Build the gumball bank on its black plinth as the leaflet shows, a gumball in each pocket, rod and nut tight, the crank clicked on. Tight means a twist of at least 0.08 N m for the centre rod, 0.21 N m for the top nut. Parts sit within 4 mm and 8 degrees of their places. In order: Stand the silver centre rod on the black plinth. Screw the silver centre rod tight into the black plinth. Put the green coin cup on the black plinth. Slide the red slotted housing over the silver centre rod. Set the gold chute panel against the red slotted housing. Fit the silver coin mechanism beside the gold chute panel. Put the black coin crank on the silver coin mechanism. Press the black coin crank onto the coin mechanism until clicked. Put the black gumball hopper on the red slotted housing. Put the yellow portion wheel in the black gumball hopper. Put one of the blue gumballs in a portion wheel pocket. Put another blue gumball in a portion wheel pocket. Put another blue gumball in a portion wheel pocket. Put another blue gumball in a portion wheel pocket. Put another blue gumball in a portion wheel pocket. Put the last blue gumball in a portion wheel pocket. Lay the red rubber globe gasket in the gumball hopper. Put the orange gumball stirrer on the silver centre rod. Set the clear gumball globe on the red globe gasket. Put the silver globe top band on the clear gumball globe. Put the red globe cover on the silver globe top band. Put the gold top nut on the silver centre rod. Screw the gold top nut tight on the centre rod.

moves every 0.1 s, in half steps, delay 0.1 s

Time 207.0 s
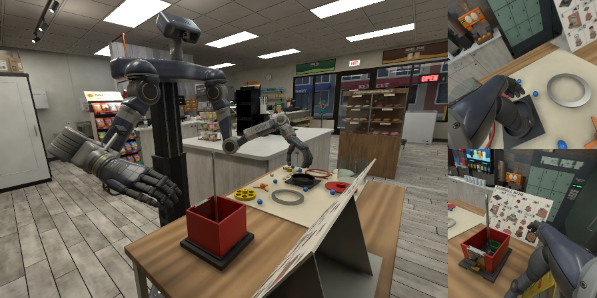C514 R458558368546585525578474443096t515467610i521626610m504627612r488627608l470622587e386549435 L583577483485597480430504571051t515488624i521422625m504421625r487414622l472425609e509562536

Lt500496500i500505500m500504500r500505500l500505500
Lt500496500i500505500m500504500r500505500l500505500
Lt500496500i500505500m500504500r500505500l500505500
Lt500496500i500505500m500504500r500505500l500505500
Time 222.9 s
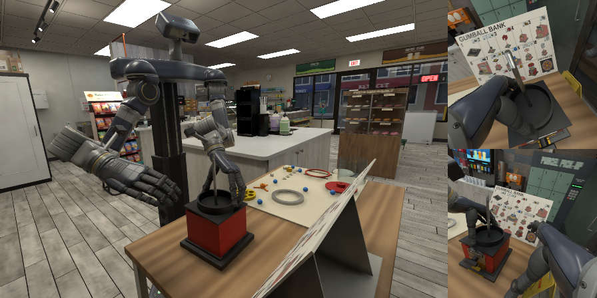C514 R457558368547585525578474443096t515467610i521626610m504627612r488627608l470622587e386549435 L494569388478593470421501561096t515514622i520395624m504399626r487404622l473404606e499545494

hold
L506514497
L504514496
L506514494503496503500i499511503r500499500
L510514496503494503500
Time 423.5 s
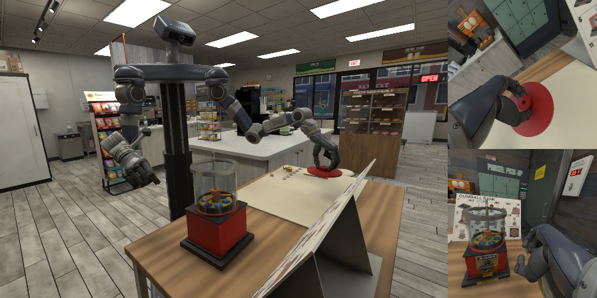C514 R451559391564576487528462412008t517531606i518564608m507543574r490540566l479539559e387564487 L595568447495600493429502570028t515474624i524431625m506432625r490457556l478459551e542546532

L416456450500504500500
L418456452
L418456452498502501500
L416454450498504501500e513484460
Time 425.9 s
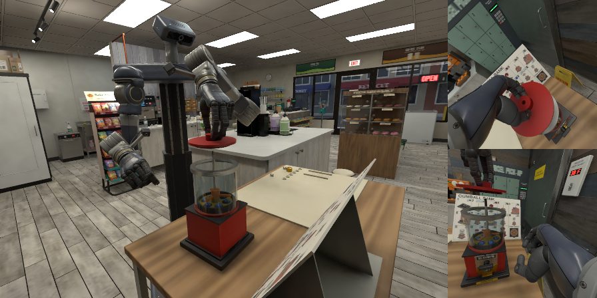C514 R450559391564576488528462412008t517531606i518564608m507543574r490540566l479539559e387564487 L491525386494600496448500586028t516474624i524431625m506432625r490457556l478459551e522514465

hold
Lt501483496i498510497
hold
L500498503500502500500
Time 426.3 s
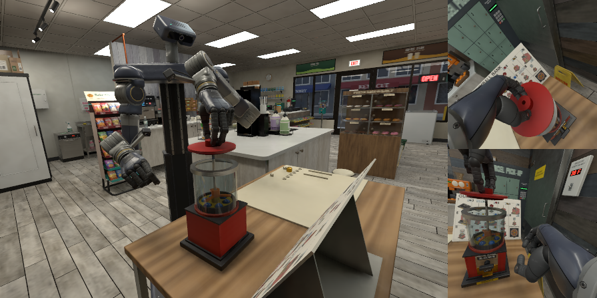C514 R451559391564576488528462412008t517531606i518564608m507543574r490540566l479539559e387564487 L491526386494600496448500586028t515475625i523431625m506433625r490457556l478459551e522515466

hold
L503502503499500498500
L504508505
L504514505499500498500
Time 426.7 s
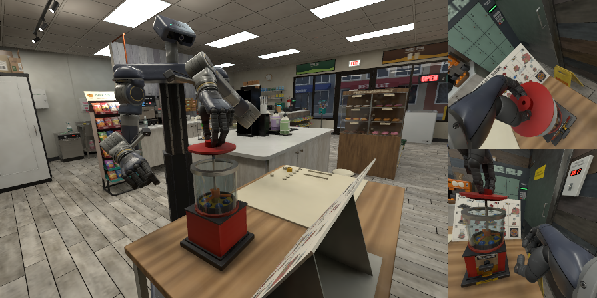C514 R450559391564576488528462412008t517531606i518564608m507543574r490540566l479539559e387564487 L491528386495600496449501586028t515475625i523432625m506433625r490457556l478459551e522516466

L503518503e507506505
L501514504
hold
hold
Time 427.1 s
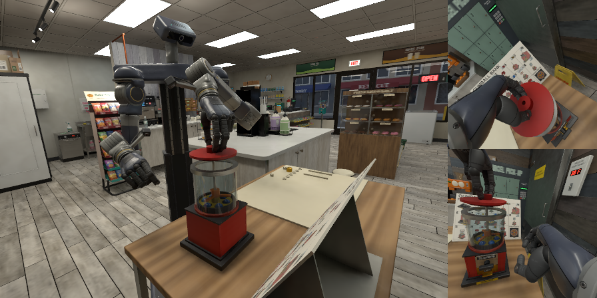C514 R451559391564576488528462412008t517531606i518564608m507543574r490540566l479539559e387564487 L492531387495600495449501586028t515475625i523432625m506433625r490457556l478459551e524517467

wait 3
L501498504t500482495m501507497
hold
L501498504
hold
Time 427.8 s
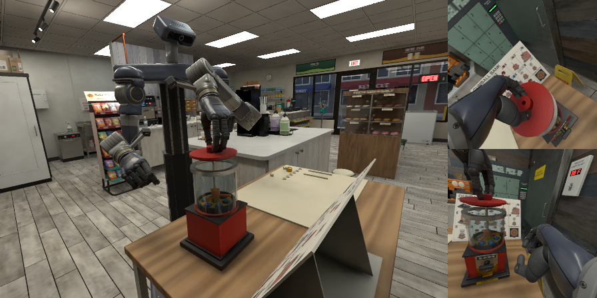C514 R451559391564576488528462412008t517531606i518564608m507543574r490540566l479539559e387564487 L492531387495600495449501586028t515475625i523432625m507433625r490457556l478459551e524517467

hold
L501516504502500499500
L503532503
L501534502501500502500
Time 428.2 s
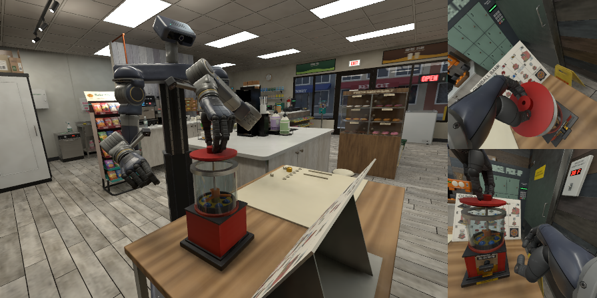C514 R450559391564576488528462412008t517531606i518564608m507543574r490540566l479539559e387564487 L492534387496600496449501586028t515474625i523432625m507433625r490457556l478459551e524519468

L500526503
L501514504
hold
hold
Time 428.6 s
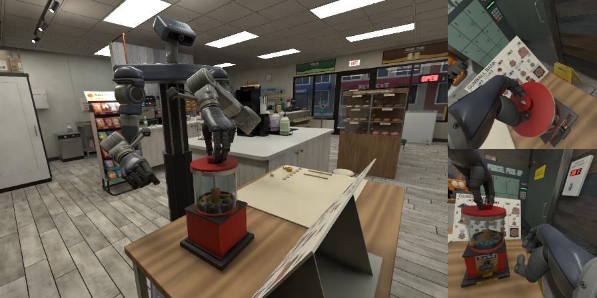C514 R451559391564576488528462412008t517531606i518564608m507543574r490540566l479539559e387564487 L492538387495600496449500586027t514474624i523432625m507433625r490457556l478459551e524521469

L500500503t502487497i499507499m499505499
Lt501496499i500502499m500502499
Lt500501500i500499500m500499500
Lt500502500i500498500m501498500
Lt500503500i500497500m500497500
Lt500504500i500496500m500496500
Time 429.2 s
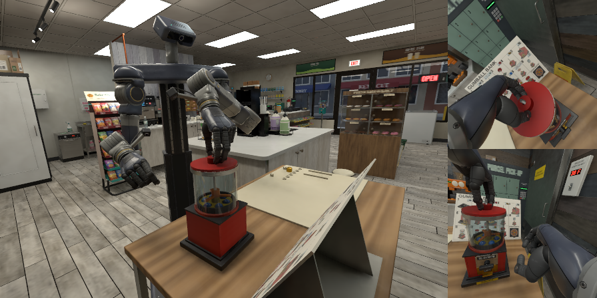C514 R451559391564576488528462412008t517531606i518564608m507543574r490540566l479539559e387564487 L492538387495600497449500586032t514477624i523429625m507431625r490457556l478459551e524521469

Lt500511500i500491500m500489500r500502504l500500503
Lt501512499i500494500m500488500l500501503
Lt501510499i500496500m499489500r500502507l501502506
Lt501502500m499493501r500500504l500501503
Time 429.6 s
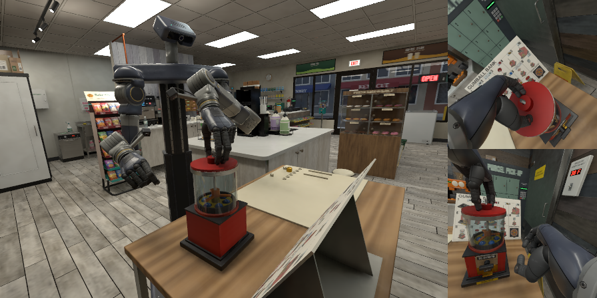C514 R450559391564576488528462412008t517531606i518564608m507543574r490540566l479539559e387564487 L492539387495600497449500586053t515488624i524421625m507419624r490459560l478460555e523521469

L500496503t500498501r500500502l500500503
L501482504r500500502l500500502
L503468503t500498500m500500501
L503460503m500504500r500500502
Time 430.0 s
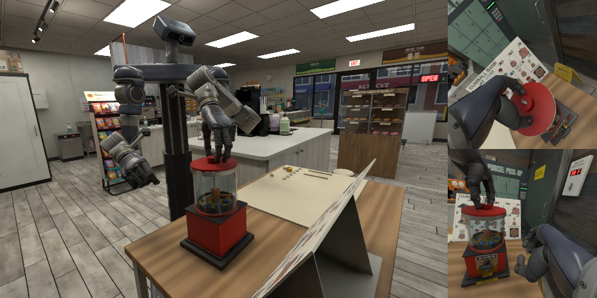C514 R451559391564576488528462412008t517531606i518564608m507543574r490540566l479539559e387564487 L492535387495600496449500586053t515486625i524421625m506416626r490459564l478460558e524520468

L501462504m500505500r500500502l501500501
L500474503
hold
hold
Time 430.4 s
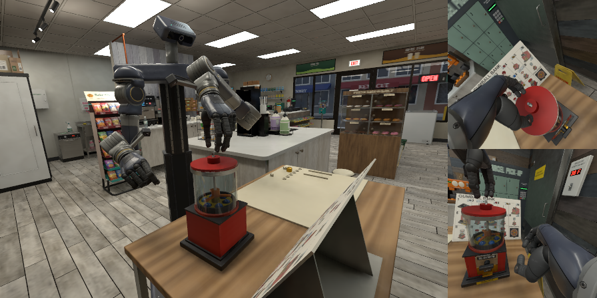C514 R450559391564576488528462412008t517531606i518564608m507543574r490540566l479539559e387564487 L492530387495600497449500586050t515486624i524421625m506420626r490459566l479460559e523517467

hold
L523500515500508500500t500497500i500501500m500502499
L546500527500516500500t500493500i500503500m500504499r500500499l500500499e545514532
L569500539500524503500t500498500i500501500m500502500r500501500l500501500e561520548
L585500546500530503500t500502500m500499500e564528561
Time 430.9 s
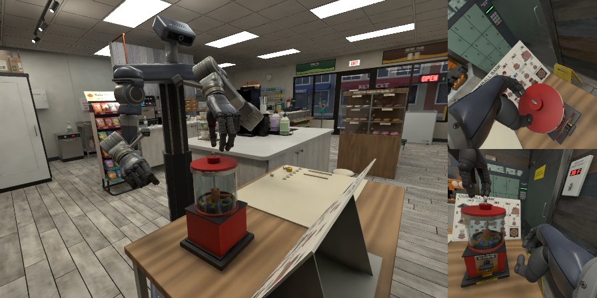C514 R450559391564576488528462412008t517531606i518564608m507543574r490540566l479539559e387564487 L499530391495600497456500590044t515482624i524423625m506423625r490459565l479460559e532520474

L592502551500532503500i500499500l500500501e560530565
L589502550500532503500e553526566
L585504554501532504500e545524566
L581506560501532504500e537522566
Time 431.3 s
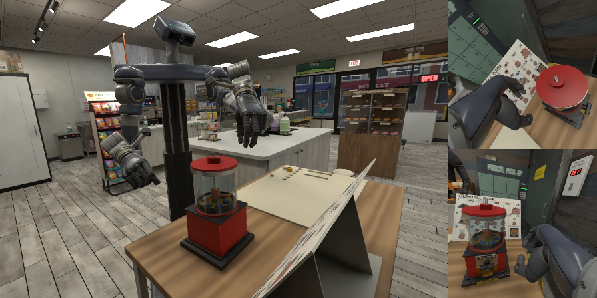C514 R451559391564576488528462412008t517531606i518564608m507543574r490540566l479539559e387564487 L519531401492600499479500598048t515485624i524422625m506422625r490460566l478461560e544526489

L577510566501530502500e530522566
L570512571500530500500e524520563
L564514577500530500500
L560516580501530502500
